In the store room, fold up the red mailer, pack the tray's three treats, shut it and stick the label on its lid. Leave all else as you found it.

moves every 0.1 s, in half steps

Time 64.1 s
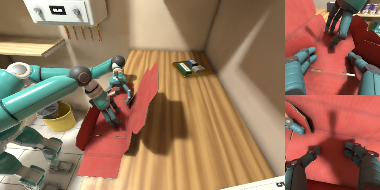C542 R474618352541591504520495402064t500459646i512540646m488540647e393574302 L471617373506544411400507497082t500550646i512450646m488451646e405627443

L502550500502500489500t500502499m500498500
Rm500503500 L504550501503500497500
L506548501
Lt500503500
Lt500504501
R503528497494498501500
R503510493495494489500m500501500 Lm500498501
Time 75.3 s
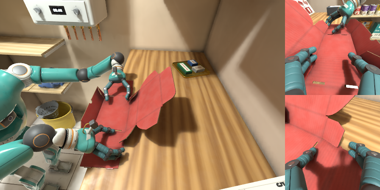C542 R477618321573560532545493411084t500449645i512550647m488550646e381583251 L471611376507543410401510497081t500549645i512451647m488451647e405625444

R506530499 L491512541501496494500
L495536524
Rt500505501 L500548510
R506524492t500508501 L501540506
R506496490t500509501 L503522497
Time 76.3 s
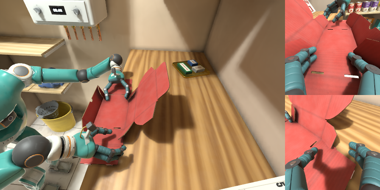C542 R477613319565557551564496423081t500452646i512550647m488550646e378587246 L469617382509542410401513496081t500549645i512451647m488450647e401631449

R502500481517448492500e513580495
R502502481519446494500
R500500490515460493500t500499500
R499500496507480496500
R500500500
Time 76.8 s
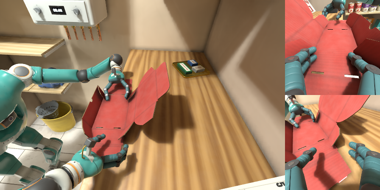C542 R476612315543545578587500451084t500449645i512550647m488550646e382602248 L469617382509542410401512496082t500549645i512451647m488451647e401631449

hold
hold
R512508518500498500500
R528514541500492500500
R527516557500490500500
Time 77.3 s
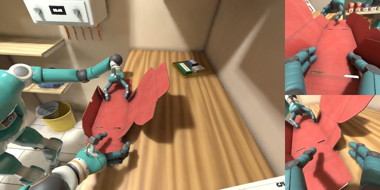C542 R479613319541545579589500454084t500449645i512550647m488550646e385602253 L469617382509542410401513496081t500549645i512451647m488450647e401631449

R514510560500490500500
R486506548500488498500
R462504533500484500500
R454504525500484500500
R456502531500484500500
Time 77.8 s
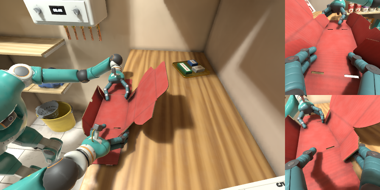C542 R474614331531545584594500465085t500449645i512551646m488550646e387604256 L469617382509542410401513496081t500549645i512451647m488451647e401631449

R466502540500486500500
R479500550500488500500
R489502560498490500500i500496500
R496502564i500494501
R502502545500496502500i500496501
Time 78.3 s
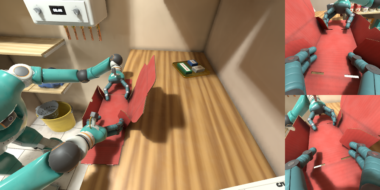C542 R468614344524546586596499474084t500449645i512550646m488550646e389604260 L469617382509542410401512496081t500549645i512451647m488451647e401631449

R504502518i500498501
R500500484500502500500i500500501m500500501e493492487
R496498456500506500500i500501500
R494498438500506500500
R494500436500506500500i500502499
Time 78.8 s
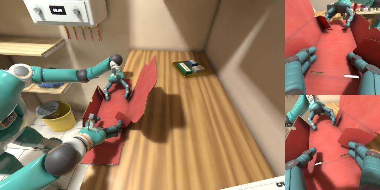C542 R467614338526546585596500471084t500449645i512549647m488550647e387604256 L469617382509542410401512496081t500549645i512451647m488450647e401631449

R491486441
R484468448500502500500
R480454455
R478454458
R485468469
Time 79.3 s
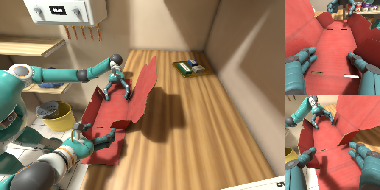C542 R463606325528546585595500469084t500449645i512550646m488550647e381600247 L469617382509542410401513496081t500549645i512451647m488450647e401631449

R495486487
hold
hold
R467492497500502500500
R434488497
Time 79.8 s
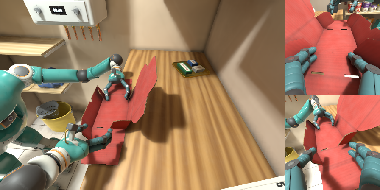C542 R457602322528546584595499468084t500449645i512550646m488550647e376599241 L469617382509542410401512496081t500549645i512451647m488451647e401631449

R428508492500506500500e440494442
R447538493500508502500e446502453
R482560494
R516562496
R541542501
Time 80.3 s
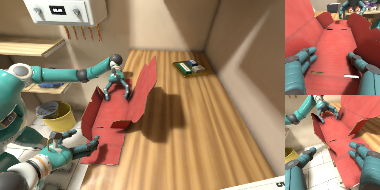C542 R451613321531546583594500465084t500449645i512550646m488550647e371603236 L469617382509542410401513496081t500549645i512451647m488450647e401631449

R555516506
R560502513
R558500522
R552500531500496500500
R544502539500492500500
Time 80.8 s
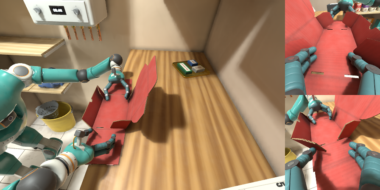C542 R464614326530546584594500467085t500448645i512550646m488550647e381605247 L469617382509542410401512496081t500549645i512451647m488450647e401631449

R526502550500486498500
R511502559500478498500
R504504563500474500500t500502500
R502506561500476500500t500501501
R503506557500480500500
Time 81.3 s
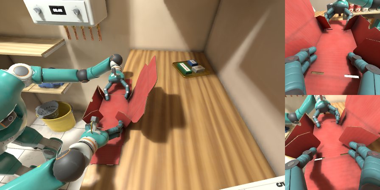C542 R467615340513545588599500485083t500450645i512550646m488550647e391605264 L469617382509542410401512496081t500549645i512451647m488451647e401631449

R502504547500486500500
R502502528500492500500
R502502510
Rm500501499
Rt500499499
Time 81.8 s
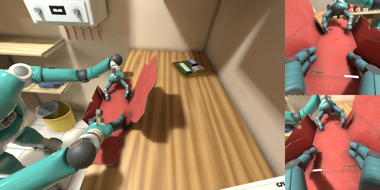C542 R467616347507545589600500492083t500450646i512550646m488549647e394604271 L469617382509542410401513496081t500549645i512451647m488450647e401631449

Rt500498499
hold
Rm500502500
hold
R500500492
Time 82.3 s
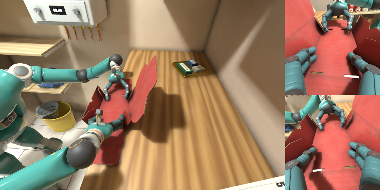C542 R467616347507545589600500492083t500449645i512550646m488549646e394604271 L469617382509542410401513496081t500549645i512451647m488451647e401631449

R500496455m500503500
R499490414500502500500
R496488402498516500500e467494427
R493488415498530500500m500499500e452492406
R491490434498546500500
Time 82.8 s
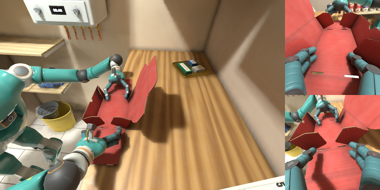C542 R467613328517546587598500481085t500448645i512550646m488551646e387603257 L469617382509542410401512496081t500549645i512451647m488451647e401631449

R493492450498556500500t500501500
R494494473500540500500
hold
hold
hold
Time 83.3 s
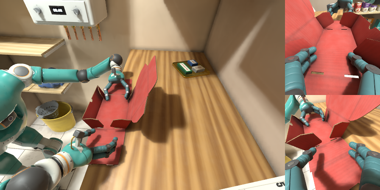C542 R466611321540547579589500455084t500449645i512550646m488550646e378601243 L469617382509542410401513496081t500549645i512451647m488450647e401631449

R494502491498522500500
R488502482498544500500e451454458
R483498477500552500500e444438459
R485500479502548500500e455442473
R486502483502544500500e468454485
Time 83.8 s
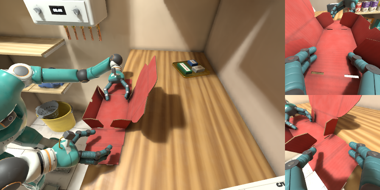C542 R463612317563547561570499428084t500449645i512550646m488550646e368590235 L469617382509542410401513496081t500549645i512451647m488450647e401631449

R488502484500544500500e481482490
R486498483500544500500e492504494
R468504468498548498500e485508487
R446504453493550495500
R429508442488548494500
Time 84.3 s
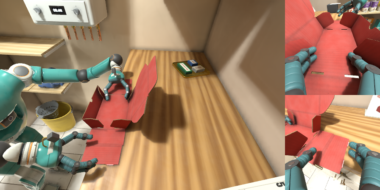C542 R454613307584547525531495405084t500449645i512550646m488550646e361588231 L469617382509542410401513496081t500549645i512451647m488451647e401631449

R423516442487542495500
R440542452483536498500
R464568467484530500500
R500556484488518501500
R530526495
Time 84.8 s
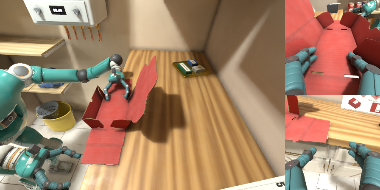C542 R445623297589546498507483402084t500449645i512550646m488550646e363592231 L469617382509542410401512496081t500549645i512451647m488450647e401631449

R545508498
R547502498500500502500e517498511
R533476501502498500500
R517442502505498497500
R516422509509498488500
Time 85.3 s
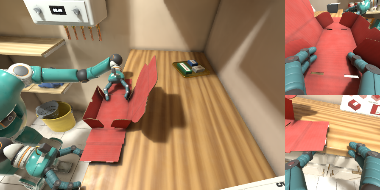C542 R452618297589546499506485401084t500449645i512550646m488550646e364590233 L469617382509542410401513496081t500548645i512451647m488450647e401630449

R510428518517500484500
R508434533526502480500
R508444545534504478500
R511456557533504482500e532500524
R511464565526502490500e543498535
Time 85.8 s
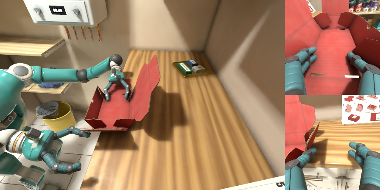C542 R455602307595531506503508400083t500450645i512550646m488550646e369590236 L469617381509542410401512495079t500547645i512451647m488450647e401631449

R512468569521500493500t500499500e546500541
R512476571516500496500t500499501e547494547
R512486573510500498500e550490556
R511496577504500501500e551492562
R510512573500500508500t500499500e547494563
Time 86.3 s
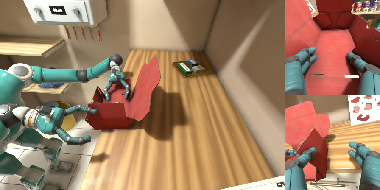C542 R457596326596528509503520402083t500450646i512550646m488550646e381588250 L469617382509542410401512495079t500547645i512451647m488450647e401631449

R512520571499500515500t500498500
R513532559497500523500
R512536542496500530500 L502510500
R507528523499500521500t500496499
Rt500496499
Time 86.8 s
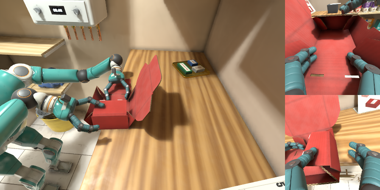C542 R459603339589545508500519402083t500450646i512550646m488550646e389587263 L469617382509542410401512495079t500547645i512451647m488451647e401631449

R502506502
R502500498498500498500
R496486480500500482500
R486468456500500463500t500498500
R480472431499500469500
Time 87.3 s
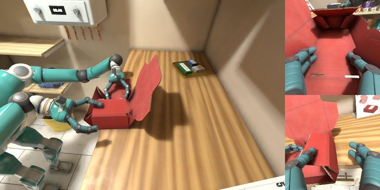C542 R458600335594533508502520402086t500447645i512550646m488550646e387588258 L469617382509542410401513495079t500547645i512451647m488451647e401631449

R480484412495500487500e444494425
R481500406492500500500t500501500e438496426
R479512408488500503500e437506430
R478528413485500505500
R479536419485502507500t500501500
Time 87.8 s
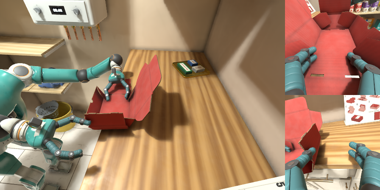C542 R453600312595530506503511401086t500447645i512550646m488550646e371589238 L469617382509542410401513495079t500547645i512451647m488451647e401630449

R486528448489502507500
R496510480t500501500
Rt500501500
hold
hold
hold
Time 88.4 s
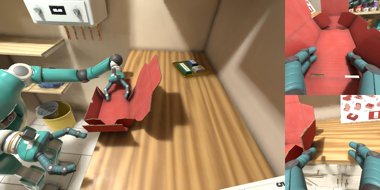C542 R451604305594533504502506400085t500449645i512550646m488550646e366589234 L469617382509542410401513495079t500547645i512451647m488451647e401631449

R484520493518502500500
R472532492531502501500
R479502523514500497500
R493458567488498491500e555484545
R501442594475496491500e578468571
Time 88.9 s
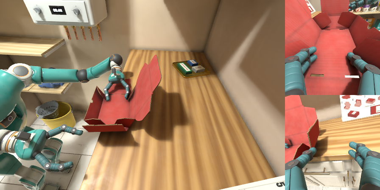C542 R447603310595530506502515401084t500449645i512550646m488550646e368590236 L469617382509542410401513496079t500547645i512451647m488451647e401631449

R503446596476496493500e576466581
R502464600482496502500e573472588
R500482607490496510500e567470596
R499492611495496513500
R506496607497494513500
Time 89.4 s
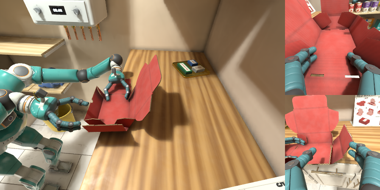C542 R446595338594533506506501400084t500449645i512550646m488550646e386582260 L469617382509542410401513495079t500547645i512451647m488451647e401631449

R536504586496490519500
R569512562497486523500
R591518547498482525500
R598522541494480528500
R590526533485482534500
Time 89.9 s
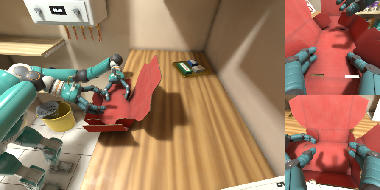C542 R463598356583553515519499402084t500449645i512550646m488550646e393582277 L469617382509542410401513495079t500547645i512451647m488451647e401631449

R573528524475482536500
R546520514481486525500
R519510504492494510500
hold
hold
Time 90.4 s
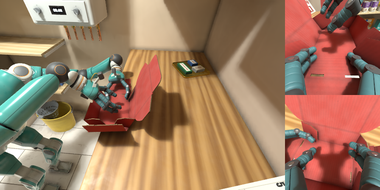C542 R472603360571569514528490405084t500449645i512550646m488550646e395581289 L469617382509542410401513495079t500547645i512451647m488451647e401631449

hold
hold
R504534499498502519500
R504564501495502534500
R504570501495502532500
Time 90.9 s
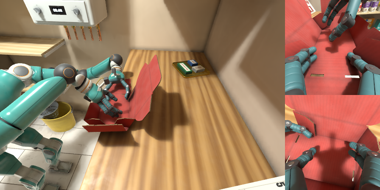C542 R473612360560579512529492405084t500449645i512550646m488550646e396583293 L469617382509542410401513495080t500547645i512451647m488451647e401631449

R502558500497502521500
R502548500
R502538502498500502500 L500508500500500500500
R502532500 L502498500497498507500
Rt500499501 L502482500495496513500
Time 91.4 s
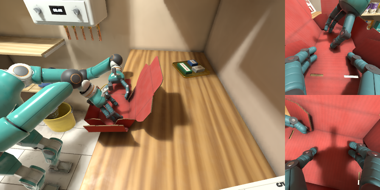C542 R473618360556582512529495404083t500450645i512550646m488550646e397586294 L469616382509541409401509494081t500549645i512451647m488451647e401631449

L502468500491494516500
Rt500498501 L504468507491494516500
Rm500500501 L501482543496496511500
L497496579499500504500
Rt500497501 L497504597
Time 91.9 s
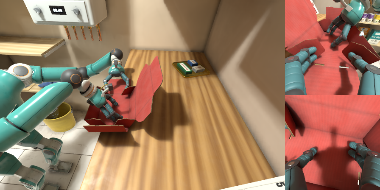C542 R473618360556582512529495404083t500450645i512550646m488550646e397586294 L468611393508538408400499491082t500550645i512451647m488450647e401628452

L498504591t500501500i500499500
L498502556
L502502520
Rt500496501
hold
